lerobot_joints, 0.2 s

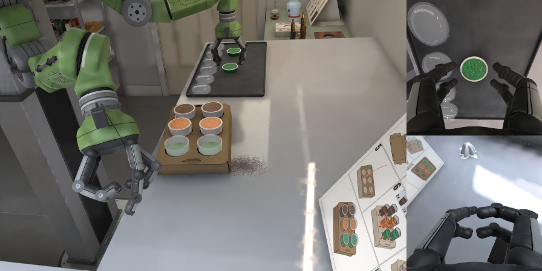R joints 36 -32 52 92 139 83 -91, 410 -528 181, 35 -61 -71, -87 -50 0, 0, tips 0 0 147, 18 11 108, -18 11 108, -18 -11 108. L joints 22 -7 41 66 136 125 -65, 461 351 48, 0 0 -100, 100 1 0, 66, tips 19 41 146, 18 -41 147, -18 -41 146, -18 41 146. Torso joints 831. Base. Camera 618 -856 545, -20 80 -56, 98 17 -9
{"right_j1.pos": 36.4, "right_j2.pos": -32.2, "right_j3.pos": 52.1, "right_j4.pos": 92.0, "right_j5.pos": 138.7, "right_j6.pos": 83.3, "right_j7.pos": -90.7, "right_grip.pos": 0, "right_thumb_x.pos": 0.4, "right_thumb_y.pos": 0.0, "right_thumb_z.pos": 146.5, "right_index_x.pos": 18.4, "right_index_y.pos": 11.2, "right_index_z.pos": 108.4, "right_middle_x.pos": -18.4, "right_middle_y.pos": 11.2, "right_middle_z.pos": 108.2, "right_ring_x.pos": -18.4, "right_ring_y.pos": -11.3, "right_ring_z.pos": 108.3, "left_j1.pos": 22.0, "left_j2.pos": -7.2, "left_j3.pos": 41.1, "left_j4.pos": 66.3, "left_j5.pos": 136.4, "left_j6.pos": 124.8, "left_j7.pos": -65.0, "left_grip.pos": 52, "left_thumb_x.pos": 18.7, "left_thumb_y.pos": 41.2, "left_thumb_z.pos": 146.4, "left_index_x.pos": 18.4, "left_index_y.pos": -40.6, "left_index_z.pos": 146.5, "left_middle_x.pos": -18.4, "left_middle_y.pos": -40.8, "left_middle_z.pos": 146.4, "left_ring_x.pos": -18.4, "left_ring_y.pos": 41.1, "left_ring_z.pos": 146.1, "t1.pos": 831.0, "forward.pos": 0.0, "left.pos": 0.0, "turn_left.pos": 0.0}

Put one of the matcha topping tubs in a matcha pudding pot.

{"right_j1.pos": 36.4, "right_j2.pos": -32.2, "right_j3.pos": 52.1, "right_j4.pos": 92.0, "right_j5.pos": 138.7, "right_j6.pos": 83.3, "right_j7.pos": -90.7, "right_grip.pos": 0, "right_thumb_x.pos": 0.5, "right_thumb_y.pos": -0.1, "right_thumb_z.pos": 146.6, "right_index_x.pos": 18.4, "right_index_y.pos": 11.4, "right_index_z.pos": 108.6, "right_middle_x.pos": -18.4, "right_middle_y.pos": 11.3, "right_middle_z.pos": 108.4, "right_ring_x.pos": -18.4, "right_ring_y.pos": -11.4, "right_ring_z.pos": 108.2, "left_j1.pos": 22.1, "left_j2.pos": -6.1, "left_j3.pos": 37.8, "left_j4.pos": 65.7, "left_j5.pos": 139.1, "left_j6.pos": 120.1, "left_j7.pos": -62.2, "left_grip.pos": 53, "left_thumb_x.pos": 18.8, "left_thumb_y.pos": 41.5, "left_thumb_z.pos": 146.4, "left_index_x.pos": 18.4, "left_index_y.pos": -41.1, "left_index_z.pos": 146.5, "left_middle_x.pos": -18.4, "left_middle_y.pos": -41.1, "left_middle_z.pos": 146.4, "left_ring_x.pos": -18.4, "left_ring_y.pos": 41.5, "left_ring_z.pos": 146.1, "t1.pos": 831.0, "forward.pos": 0.0, "left.pos": 0.0, "turn_left.pos": 0.0}
